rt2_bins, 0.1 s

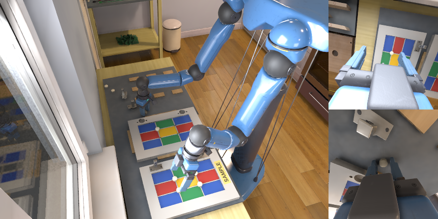R 550 -194 26, 0 0 -100, -73 -68 0, 38. L 528 398 238, 37 14 -92, 3 -99 -14, 94. Base. Camera 701 870 1152, -17 -67 -72, -96 26 -1

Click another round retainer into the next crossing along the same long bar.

0 128 128 128 128 128 128 254 128 128 128 128 128 128 0 128 128 128
